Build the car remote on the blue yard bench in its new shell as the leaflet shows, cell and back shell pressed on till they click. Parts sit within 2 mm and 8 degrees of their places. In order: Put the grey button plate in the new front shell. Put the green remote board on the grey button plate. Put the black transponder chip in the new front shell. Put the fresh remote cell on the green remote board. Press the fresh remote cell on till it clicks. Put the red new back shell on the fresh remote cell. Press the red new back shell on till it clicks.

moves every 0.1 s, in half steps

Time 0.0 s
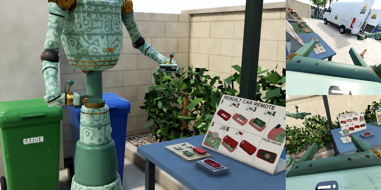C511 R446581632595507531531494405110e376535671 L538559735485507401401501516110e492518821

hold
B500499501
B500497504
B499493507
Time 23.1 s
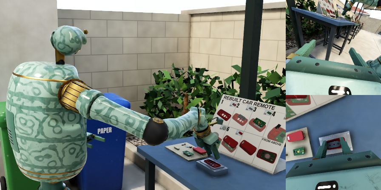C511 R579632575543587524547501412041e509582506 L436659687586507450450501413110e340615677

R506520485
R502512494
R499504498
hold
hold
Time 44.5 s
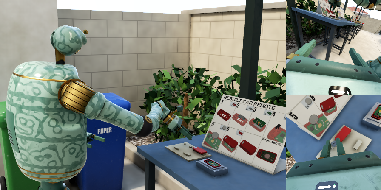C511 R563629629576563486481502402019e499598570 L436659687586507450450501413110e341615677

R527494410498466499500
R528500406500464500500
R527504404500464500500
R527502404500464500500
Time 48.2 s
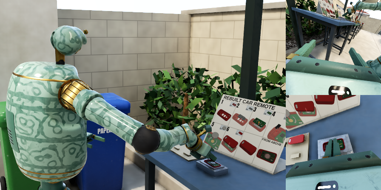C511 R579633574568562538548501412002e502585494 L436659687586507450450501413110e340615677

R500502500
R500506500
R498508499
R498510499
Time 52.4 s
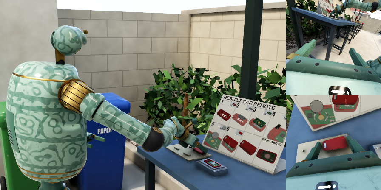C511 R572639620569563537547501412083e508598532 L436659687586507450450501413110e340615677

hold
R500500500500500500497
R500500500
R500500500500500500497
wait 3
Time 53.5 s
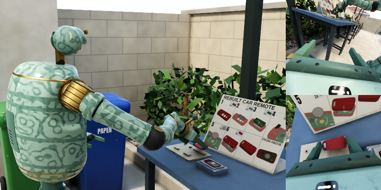C511 R572634618569562537547501412077e509596528 L436659687586507450450501413110e340615677

R511470414
R513488400
R512500395
R513500400
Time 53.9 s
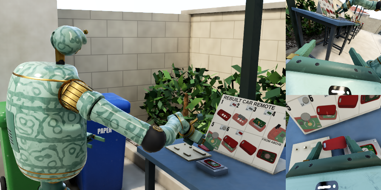C511 R575628597569562537547501412077e508590510 L436659687586507450450501413110e340615677

R510502410
R510504420
R509514436499498502500
R507522452
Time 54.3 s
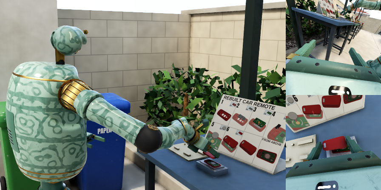C511 R577630580568563538548501412077e503585497 L436659687586507450450501413110e340615677

R504524470
R501522482
R500514494
R499506498
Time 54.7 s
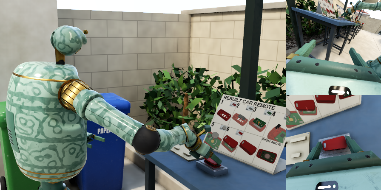C511 R578634575568563538548501412077e502586495 L436659687586507450450501413110e340615677

hold
hold
R500502500
R500506500
hold
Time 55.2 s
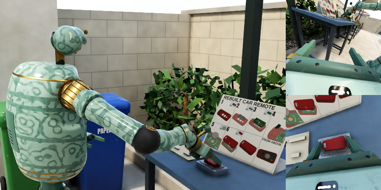C511 R578635575568563538548501412077e502586495 L436659687586507450450501413110e340615677

hold
hold
R500500500500502500506
hold
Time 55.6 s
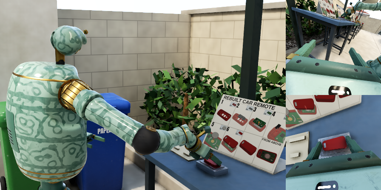C511 R578635575568563538548501412078e502586495 L436659687586507450450501413110e340615677

hold
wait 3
R500494500
R500488500
R500486500
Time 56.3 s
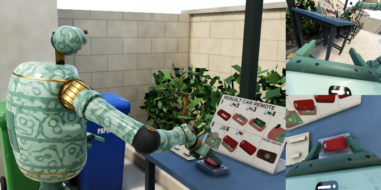C511 R578634575568563537547501412083e502586495 L436659687586507450450501413110e340615677

R500486500500498500460
R500490500500498500460
R500494500500500500460
R500498500500500500482
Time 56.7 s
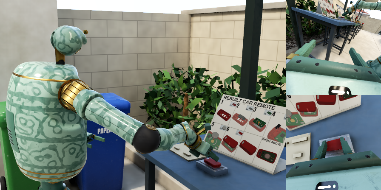C511 R578632575568563538548501412033e502585494 L436659687586507450450501413110e340615677

R500502500
R501506498
R500510500
R500510500
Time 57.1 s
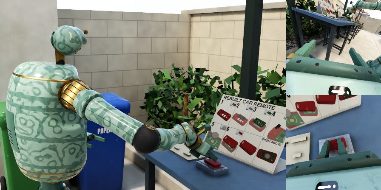C511 R578633575568563538548501412025e502585495 L436659687586507450450501413110e340615677

R500512500
R500512500
R498514499
R498520499
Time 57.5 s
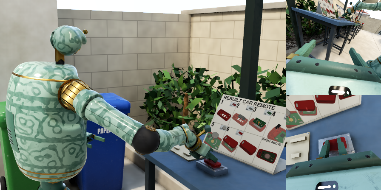C511 R578634575569562538548501412025e502586495 L436659687586507450450501413110e340615677

R498524499
R498530499
R500534500
R501536498
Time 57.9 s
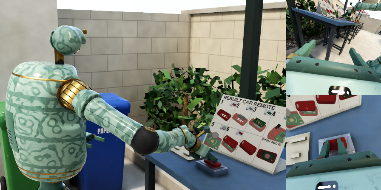C511 R578634575570561539548501412025e501587495 L436659687586507450450501413110e341615677

R499538498
hold
hold
R499516498
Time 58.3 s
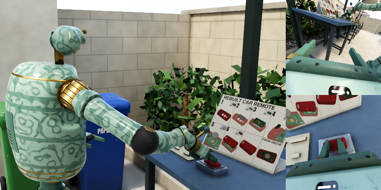C511 R578634576570560539548501412025e501587495 L436659687586507450450501413110e341615677

R497492497498502508540
R491456493498500506540
R478418488499500502540
R454410477499500502540
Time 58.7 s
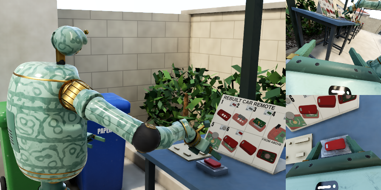C511 R576626574569562538548501412082e501582491 L436659687586507450450501413110e340615677

R438418468499500502527
R435428465
R439436466500500500500
R451452474
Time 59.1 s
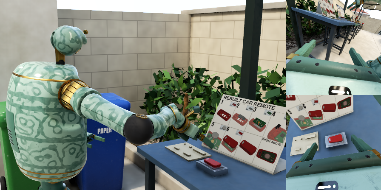C511 R564612568568562538547501412109e495571480 L436659687586507450450501413110e340615677

R467468483
R484482491
hold
hold
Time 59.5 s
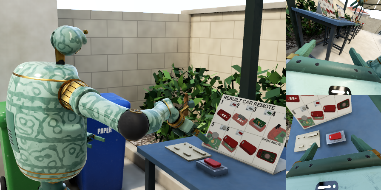C511 R558606564568562538547501412109e492568477 L436659687586507450450501413110e340615677

hold
hold
hold
hold
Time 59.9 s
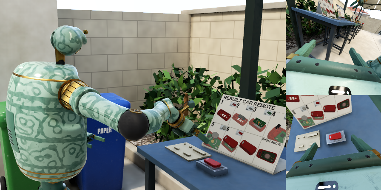C511 R558606564568563538547501412109e492568477 L436659687586507450450501413110e340615677

hold
hold
hold
hold
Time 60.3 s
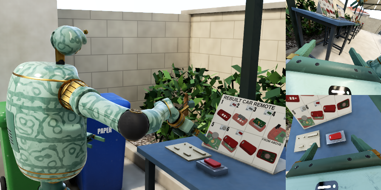C511 R558606564568563538547501412109e492568477 L436659687586507450450501413110e340615677

done
